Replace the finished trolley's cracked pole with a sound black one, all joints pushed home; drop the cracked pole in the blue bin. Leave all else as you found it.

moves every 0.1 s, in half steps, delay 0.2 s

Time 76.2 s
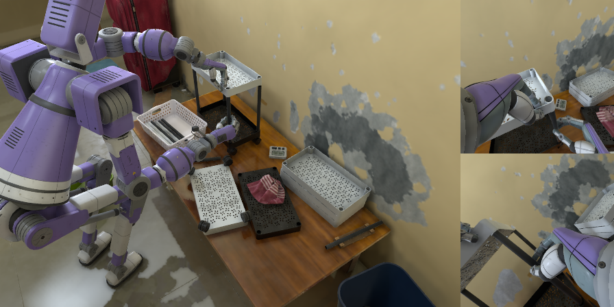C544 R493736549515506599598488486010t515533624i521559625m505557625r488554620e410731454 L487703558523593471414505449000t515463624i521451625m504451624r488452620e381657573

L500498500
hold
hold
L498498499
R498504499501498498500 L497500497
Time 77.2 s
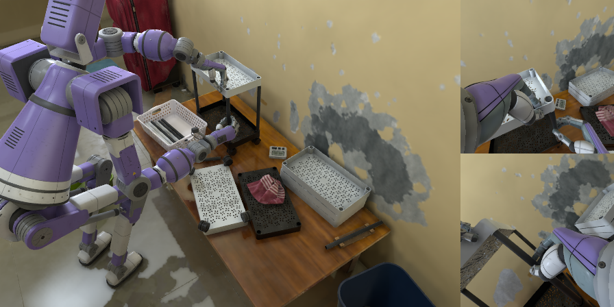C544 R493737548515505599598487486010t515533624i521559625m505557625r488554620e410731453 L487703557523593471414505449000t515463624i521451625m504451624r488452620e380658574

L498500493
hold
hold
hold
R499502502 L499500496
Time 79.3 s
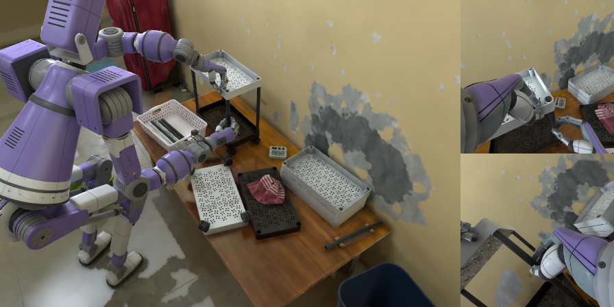C544 R493737547515502599598487485010t515533624i521559625m505557625r488554620e410731453 L487704554521594473414505449000t515463624i521451625m504451624r489452620e382657573

hold
hold
Rt502524491i499488495m499492496
Rt502523491
hold
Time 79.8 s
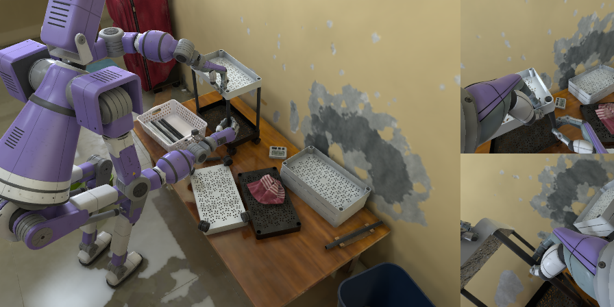C544 R493737547515503599598488485010t515533624i521559625m505557625r488554620e410731453 L487703554521594474414505449000t515463624i521451625m504451624r488452620e382657572

R501500503
Rt502524490
R501498503501500498500
hold
Rt502526490i499487495r500497499 L500498500
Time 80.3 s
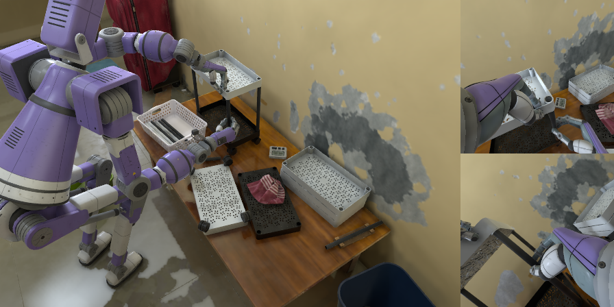C544 R493737547515503599598488485010t515533624i521559625m503557625r488554620e410731453 L487704554521594474414505449000t515463624i521451625m504451624r488452620e382657572

R503500503t502527489i499486495
L502498501
hold
R502500501t502526490 L502498501
R504500501499500502500 L504498501
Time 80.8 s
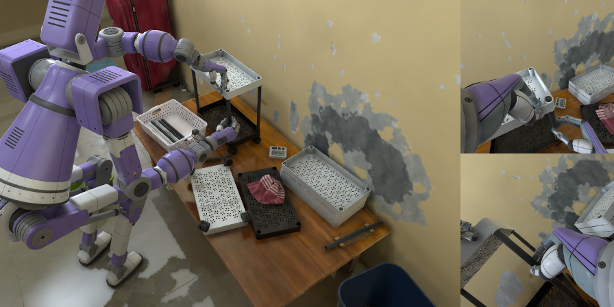C544 R493737548515502599598487485010t514533624i521559625m503557625r488554620e410731453 L487703555521594474414505449000t515463624i521451625m504451624r488452620e382657572

hold
R501502503 L502500501
Rt501525490i500488495
R499504502 L502502501
R500504500
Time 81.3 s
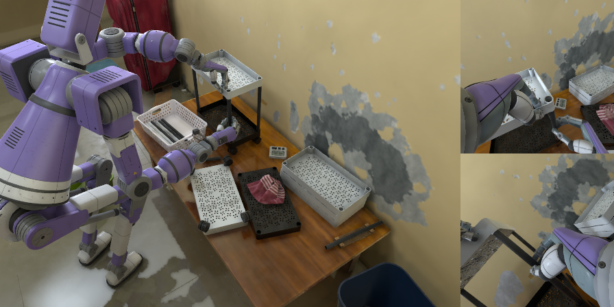C544 R494737548515503599598487485010t514533624i521559625m503557625r488554620e411731453 L488703555521594474414505449000t515463624i521451625m504451624r488452620e383657572

hold
hold
Rt501526490i499486495
hold
L501500498
hold
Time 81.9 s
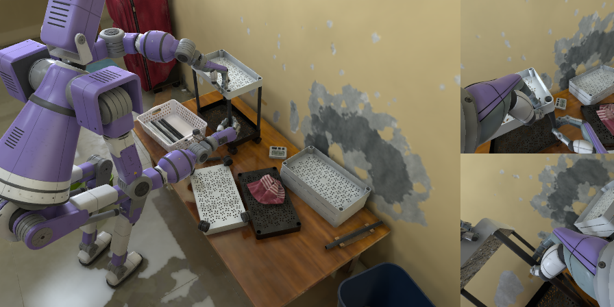C544 R494737548515502599598487485010t514533624i521559625m503557625r488554620e411731453 L488704555521594474414505449000t515463624i521451625m504451624r488452620e383657571

Rt501524490i499487495
hold
R499500502 L500498500
R501498503 L500496500
hold
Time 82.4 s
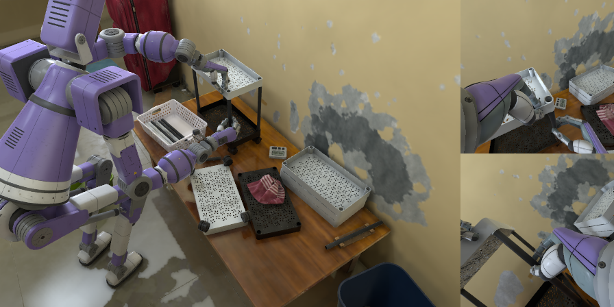C544 R494738548515502599598487485010t514533624i521559625m503557625r488554620e411731453 L488704555521594474414505449000t515463624i521451625m504451624r488452620e383657571

R502498501
L502496501
R500498500t501526490r500496498
R499498502501500503500 L502496501
L501496498
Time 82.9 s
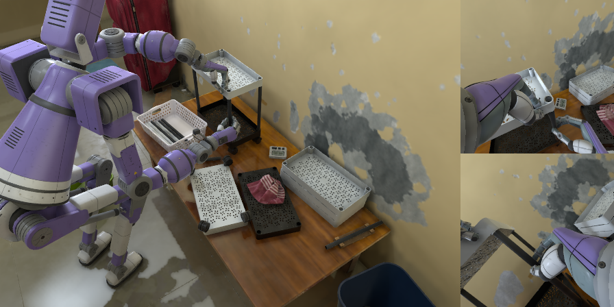C544 R494737548515503599598487486010t514533624i521559625m503557625r488554620e411731453 L488703555521594474414505449000t515463624i521451625m504451624r488452620e383657571

hold
hold
hold
R502498501
Rt500525490 L500496500
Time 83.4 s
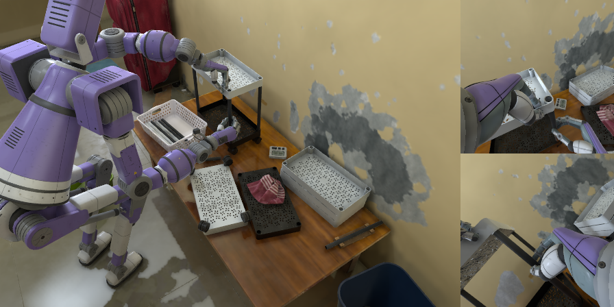C544 R494737548515502599598489485010t514533624i521559625m503557625r488554620e411731454 L489703555521594474414505449000t515463624i521451625m504451624r488452620e383657571

Lt504470486i497525486
R499498502 L500496500
hold
R501500503
R503500503498498499500 L501498503
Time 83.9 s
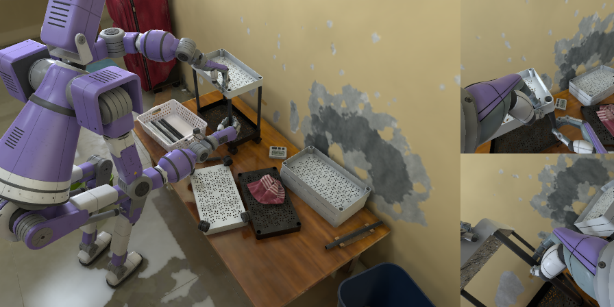C544 R494736548515502599598489485010t514533624i521559625m503557625r488554620e411731453 L489703555521594474414505449000t515463624i521451625m504451624r488452620e383657571

hold
R502500501 L502498501
hold
hold
hold
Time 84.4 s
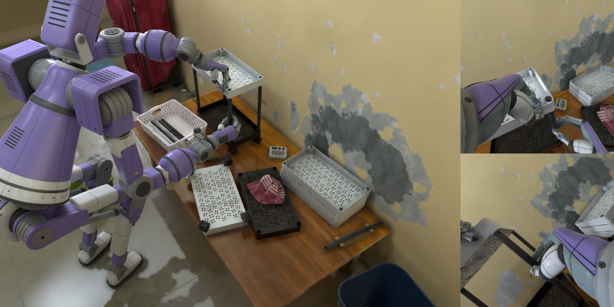C544 R495736548514503599598488486010t514533624i521559625m503557625r488554620e412731453 L489703556521594474414505449000t515463624i521451625m504451624r488452620e383657571

hold
R499502502 L498500499
hold
R499502502 L500500500
R500504500 L501502498
R500506500 L501504498
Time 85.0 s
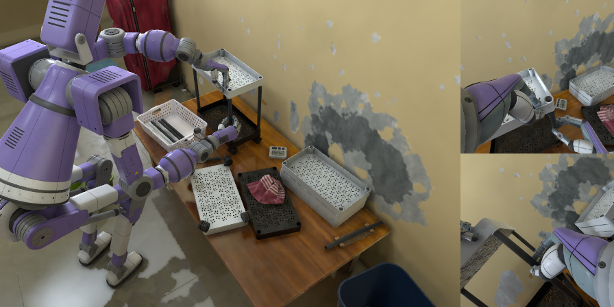C544 R495737548514503599598488486010t514533624i521559625m503557625r488554620e412731453 L489703556521594474414505449000t515463624i521451625m504451624r488452620e383657571

R499506502 L498504499
R499508502 L500506500
hold
hold
hold
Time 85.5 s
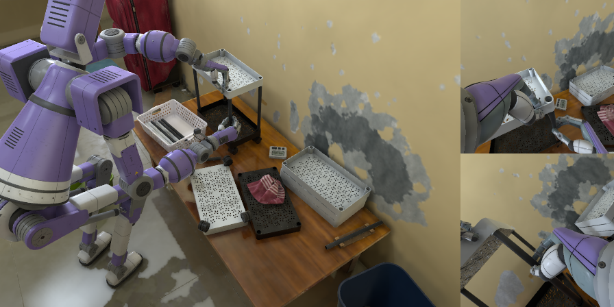C544 R495737548514502599598488486010t514533624i521559625m503557625r488554620e412731453 L489703556522594474414505449000t515463624i521451625m504451624r488452620e383658571

R500504500 L500502500
R500502500 L500500500
R499500502 L500498500e500490500
R499498502 L500496500
hold
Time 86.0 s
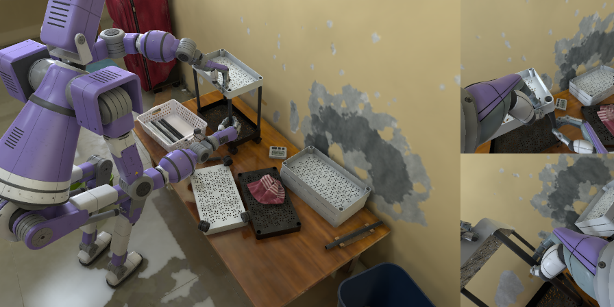C544 R495737548514503599598488486010t514533624i521559625m503557625r488554620e412731453 L489703556521594474414505449000t515463624i521451625m504451624r488452620e383658571

hold
R500500500
R498500499 L499498497
hold
hold
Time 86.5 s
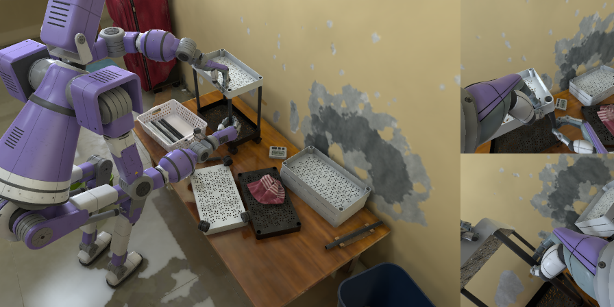C544 R495737548514503599598488486010t514533624i521559625m503557625r488554620e412730453 L489703556521594474414505449000t515463624i521451625m504451624r488452620e383656571

L500498500
hold
hold
R502500501
hold
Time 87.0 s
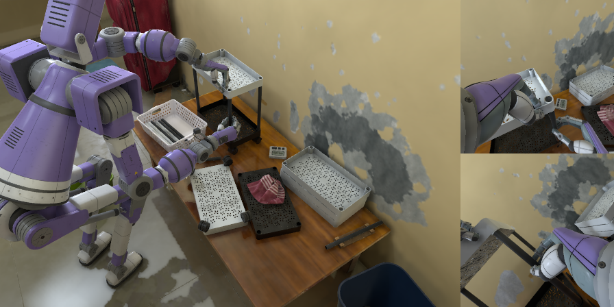C544 R494737548514503599598488486010t514533624i521559625m503557625r488553620e412730453 L489703556521594474414505449000t515463624i521451625m504451624r488452620e383656571

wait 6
R501502503 L500500500
R501504503 L500502500
R499506502 L500504500
R500506500
L500504500
hold
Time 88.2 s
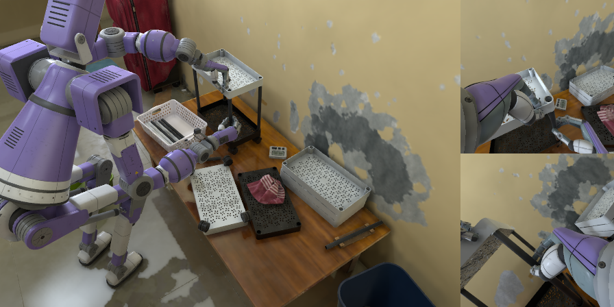C544 R495737548514503599598488486010t514533624i521559625m503557625r488554620e412730453 L489703556521594474414505449000t515463624i521451625m504451624r488452620e383657571

Rt499525490m502491496
hold
hold
R500502500 L501500498
R500500500 L501498498
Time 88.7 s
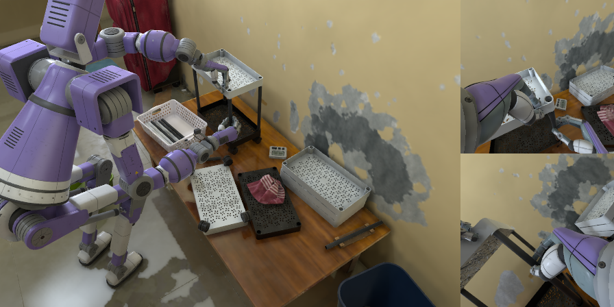C544 R495737548514503599598488486010t514533624i521559625m504557625r488553620e412730453 L489703556521594474414505449000t515463624i521451625m504451624r488452620e383657571

R500498500 L501496498
R499496502 L500494500
R499496502
hold
hold
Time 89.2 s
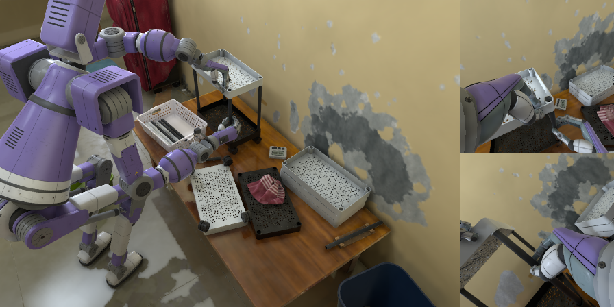C544 R495737548514503599598488486010t514533624i521559625m505557625r488554620e412730453 L489703556521594474414505449000t515463624i521451625m504451624r488452620e383656571

R500502500 L500500500
hold
hold
R499500502
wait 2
L501498498
R499500502502500501500
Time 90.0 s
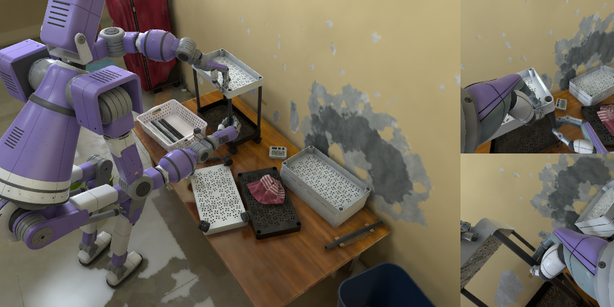C544 R495737548514503599598488486010t514533624i521559625m505557625r488553620e412730453 L489703556521594474414505449000t515463624i521451625m504451624r488452620e383656571

hold
L500500500
hold
hold
hold
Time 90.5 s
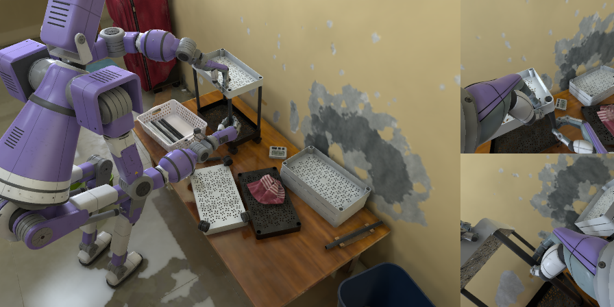C544 R495737548514502599598489486010t514533624i521559625m505557625r488553620e412730453 L489703556521594474414505449000t515463624i521451625m504451624r488452620e383656571

R500500500
hold
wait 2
R499504502498500499500 L501502498
R499506502 L501504498
hold
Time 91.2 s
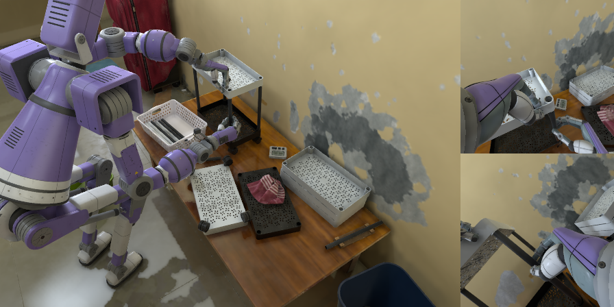C544 R495737548514502599598489486010t514533624i521559625m505557625r488553620e412730453 L489703556521594474414505449000t515463624i521451625m504451624r488452620e383656571

L500500500
hold
hold
hold
R500500500
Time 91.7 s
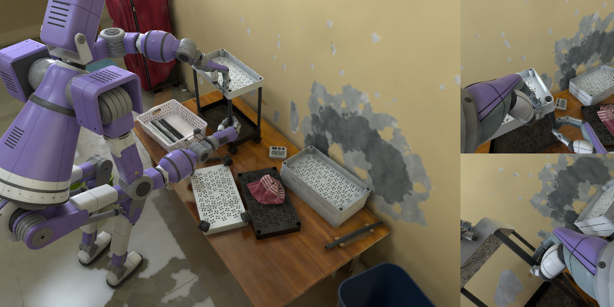C544 R495738548514503599598488486010t514533624i521559625m505557625r488553620e412730453 L489704555521594474414505449000t515463624i521451625m504451624r488452620e383657571

hold
R500498500 L500498500
hold
R500498500500502500500 L500498500500502500500
R499500502499504502500 L500498500
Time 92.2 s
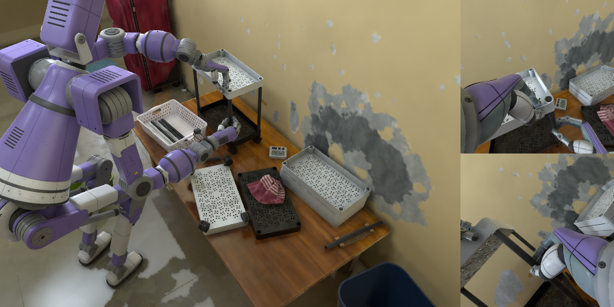C544 R495737548514503599598488486010t514533624i521559625m505557625r488553620e412730453 L489704556521594474414505449000t515463624i521451625m504451624r488452620e383657571

hold
R500500500500500500500
R500500500
hold
Li497525485r500501500
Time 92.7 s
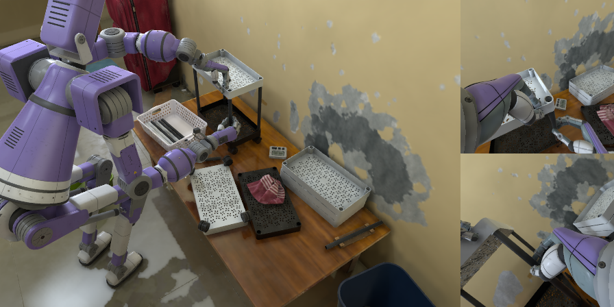C544 R495737548515503599598489485010t514533624i521559625m505557625r488553620e411731454 L489703556521594473414505450000t515463624i521451625m504451624r488452620e383657571

hold
R499498502
hold
hold
hold
R501500503 Lr501503499
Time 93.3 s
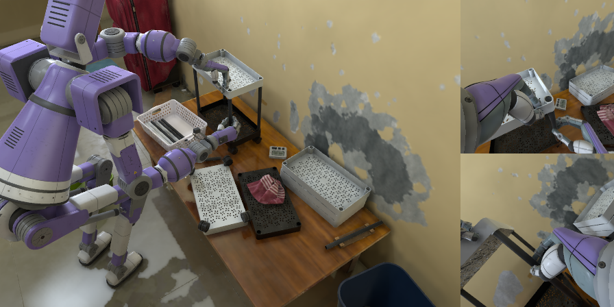C544 R495737548515504599598489485010t514533624i521559625m505557625r488553620e411730454 L489703556521594474414505450000t515463624i521451625m504451624r488452621e383657571

hold
R499500502500502500500 L501500498500502500500
L501500498500504500500r500501499
R499500502500502500500
Rt500526490i499486495r501496498
hold
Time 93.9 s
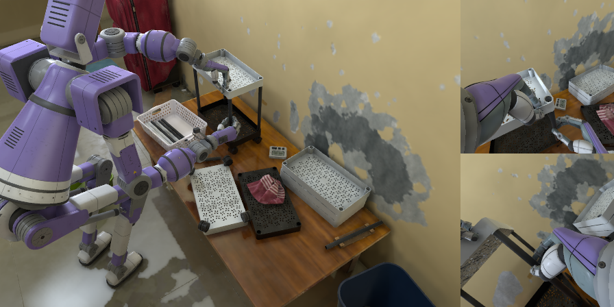C544 R495737548516504599598489484010t514533624i521559625m505557625r488554620e410731455 L489703556521594473413505451000t515463624i521451625m504451624r489452621e383657571

hold
L500498500
Rt500525490i499487495r501497499
hold
L500500500
hold
Ri499488495r500498499
hold
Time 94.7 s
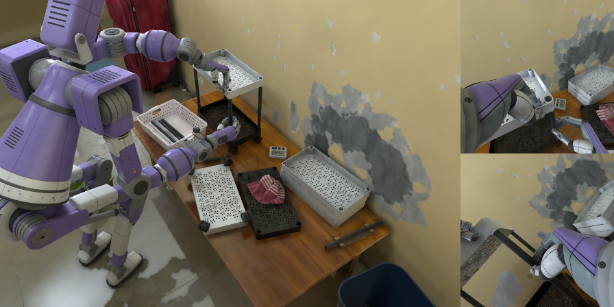C544 R495737549517504599598489484010t514533624i520559625m505557625r489554620e410731455 L489703556520594473413505451000t515463624i521451625m504451624r489452620e383657571

hold
R500500500498500499500
L500500500
R500502500t501526489m500490495
L500502500
hold
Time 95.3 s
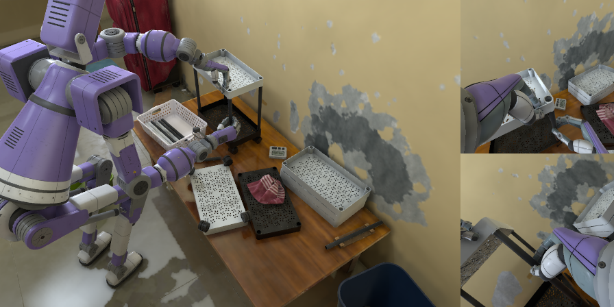C544 R495737549517504599598488484010t514533624i519559625m505557625r488554620e410731455 L489704556521594473413505451000t515463624i521451625m504451624r489452620e383657571

hold
R500498500 L500498500
R500496500 L500496500
L500496500
hold
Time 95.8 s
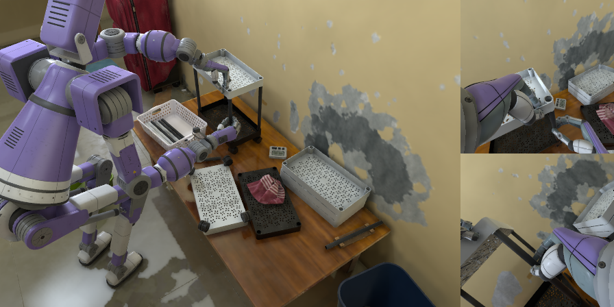C544 R495737549517504599598488484010t514533624i519559625m504557625r488554620e410731455 L489704556520594473413505451000t515463624i521451625m504451624r489452620e383657571

hold
L500498500
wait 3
R502498501502498501500 L500498500500498500500
hold
hold
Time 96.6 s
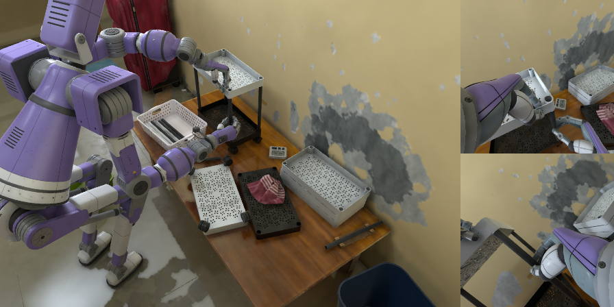C544 R495737548517504599598488484010t514533624i519559625m504557625r488554620e410731455 L489703556520594473413505451000t515463624i521451625m504451624r489452620e383657571

hold
R499494502 L499494497
R499490502 L501490498
R499492504500498500500 L500490500
R501498504 L499496502500498500500
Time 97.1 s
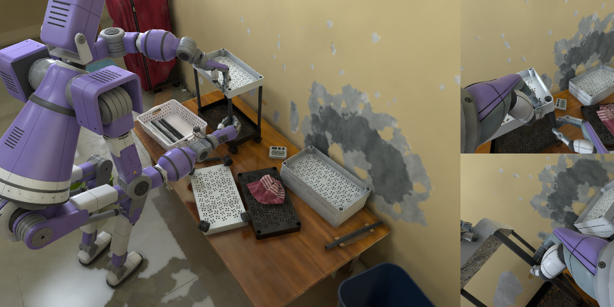C544 R495736549516504599598489485010t514533624i519559625m504557625r488554620e410731455 L489702556521594474413505450000t515463624i521451625m504451624r489452620e383657571

R501502504 L499502502
R501506503 L500504500
R499506502 L500506500
R500506500
L500502500
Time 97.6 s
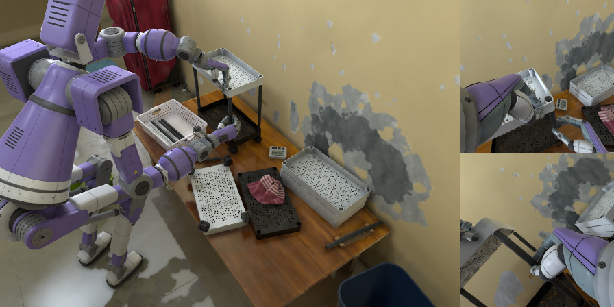C544 R495736549515504599598488486010t514533624i519559625m504557625r488554620e411731454 L489702556521594474414505449000t515463624i521451625m504451624r489452620e383656571

hold
hold
hold
R499496502 L501494498
R499492502 L501490498
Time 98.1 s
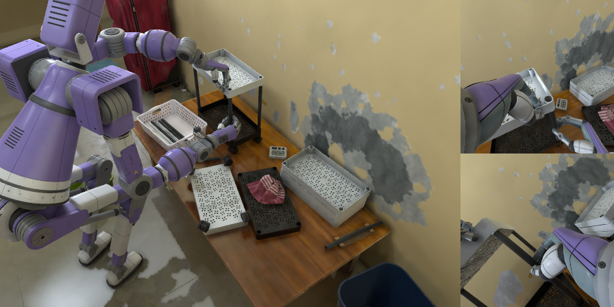C544 R495737549515504599598488486010t514533624i519559625m504557625r488554620e411730454 L489703556521594474414505449000t515463624i521451625m504451624r489452620e383657571

R500492500 L501492498
R501498498502500501500t501526489i501487495 L501496496498502499500
R501502498 L501500496
R500506500 L501504498
R499506502 L500506500
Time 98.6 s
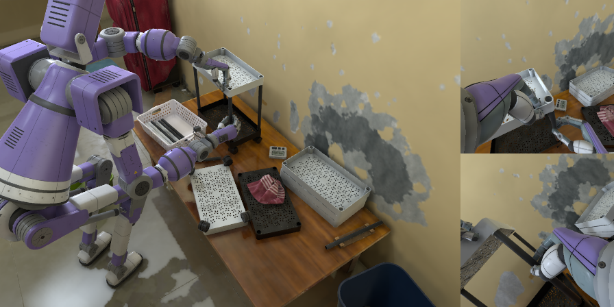C544 R495735549515503599598489485010t514533624i520559625m504557625r488554620e411730454 L490702556521594473414505450000t515463624i521451625m504451624r489452620e384656571

R499506502 L498506499
hold
hold
hold
hold
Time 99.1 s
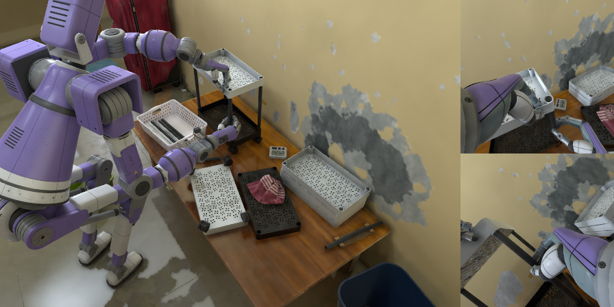C544 R495737549515503599598489485010t514533624i521559625m504557625r488554620e411730454 L489703556521594473414505450000t515463624i521451625m504451624r489452620e383657571

L500500500
R499502502 L500502500
hold
R499504502 L501502498
L501502498
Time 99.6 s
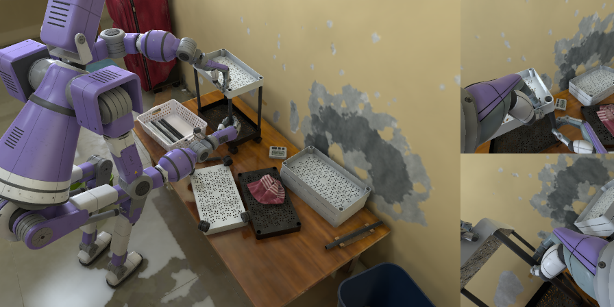C544 R495737549515503599598489485010t514533624i521559625m504557625r488554620e411730454 L489703556521594473414505450000t515463624i521451625m504451624r489452620e383657571

hold
hold
hold
R500492500 L500492500
R500486500 L500486500
R501488503 L500488500
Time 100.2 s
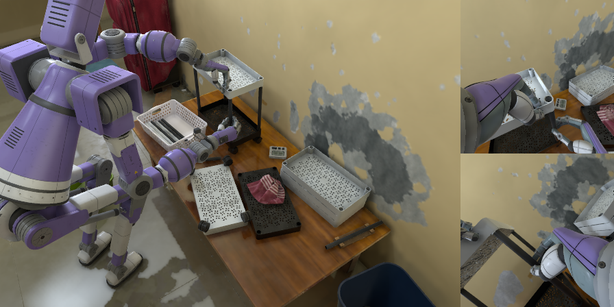C544 R495737549515503599598489485010t514533624i521559625m504557625r488554620e411730454 L489704556521594473414505450000t515463624i521451625m504451624r489452620e384658571

R501496504498502499500 L499496502
R499502502 L499500502
R499504502500500500500 L500504500
R500506500 L501506498
R499506502
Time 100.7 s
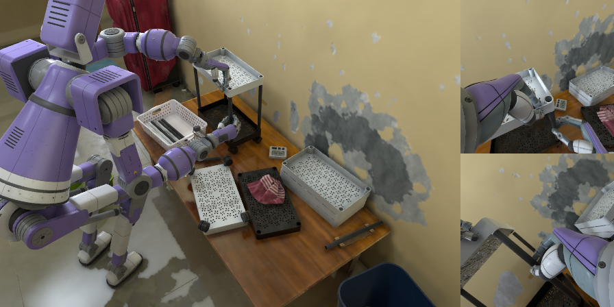C544 R495736549516504599598488485010t514533624i521559625m504557625r488554620e410731455 L489702556521594473414505450000t515463624i521451625m504451624r489452620e383657571

L498502499
hold
hold
hold
R500500500
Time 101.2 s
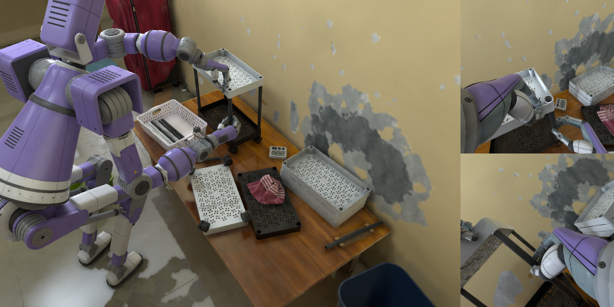C544 R495737549516504599598489485010t514533624i521559625m504557625r488554620e411731455 L489703556521594473414505450000t515463624i521451625m504451624r489452620e383658571

R498500499 L499498497
hold
hold
hold
R500500500 L500500500
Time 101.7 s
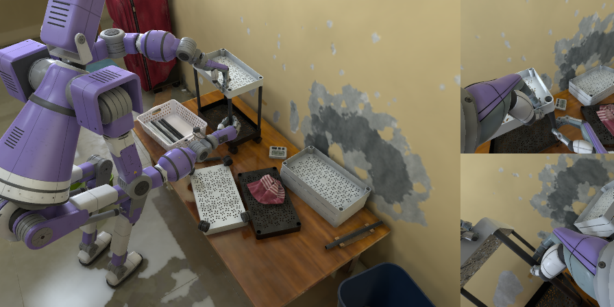C544 R495737549516504599598489485010t514533624i521559625m504557625r488554620e411731455 L489703556521594473414505450000t515463624i521451625m504451624r489452620e383658571

R500500500498500499500
hold
hold
L498500499
R498502499 L498502499
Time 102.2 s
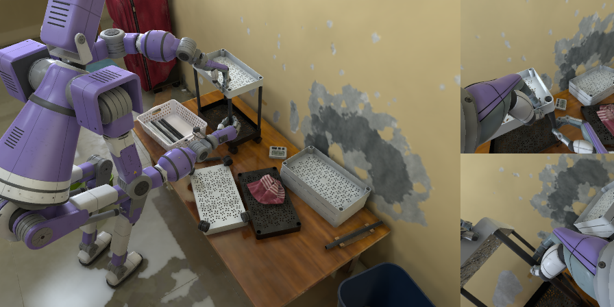C544 R495737549516505599598488485010t514533624i521559625m504557625r488554620e411731454 L489703556521594473414505450000t515463624i521451625m504451624r489452620e383658571

R498504499
R500504500 L500504500e504494499
hold
hold
hold
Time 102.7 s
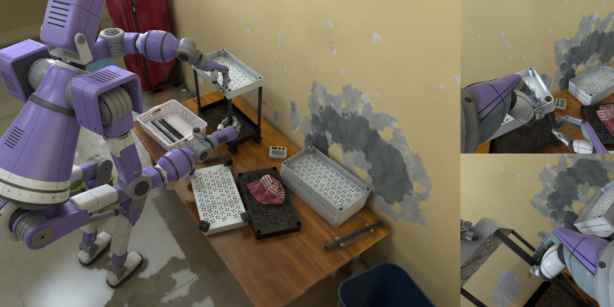C544 R495737549516505599598488485010t514533624i521559625m504558625r488554620e410731454 L489704556521594473414505450000t515463624i521452625m504451624r489452620e383657571

R500500500 L500498500
R500498500499500502500 L500496500
L502496501
R500498500 L503496499
hold
Lm500502499
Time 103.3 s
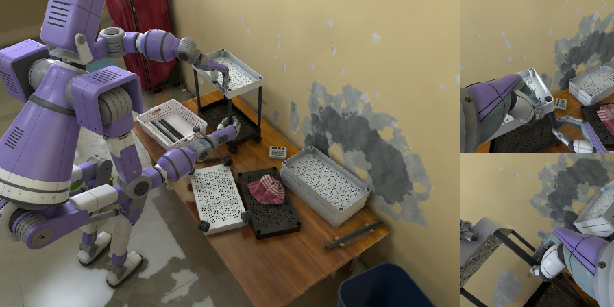C544 R495737549516505599598489485010t514533624i521559625m504558625r488554620e410731454 L489703556521594473414505450000t515463624i521452625m504451624r489452620e383657571

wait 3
R500498500
Rm500489494r500498499
R502500501 L502498501
hold
Rm502491495
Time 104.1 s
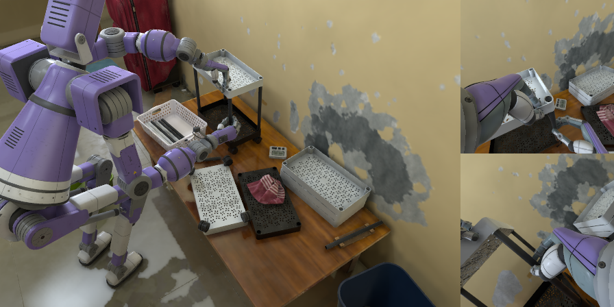C544 R495737548516505599598489485010t514533624i521559625m503557625r488554620e410731454 L489703556521594473414505450000t515463624i521451625m503451624r489452620e383657571

hold
hold
Rt501527488m501489494 L500500500
R499502502 L498502499
R499504502t502528488i500486495 L498504499
R500504500 L500504500
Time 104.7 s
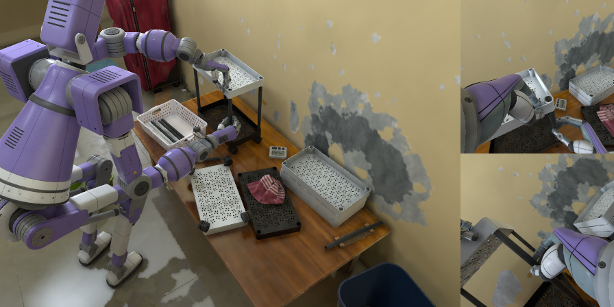C544 R495737549515505599598489485010t514533624i521559625m504558625r488554620e411731454 L489703556521594473414505450000t515463624i521451625m503451624r489452620e384657571

R500502500t502529488
hold
Rt501528488
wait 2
R500504500t501527489 L501504498
R500508500503500499500 L499508497
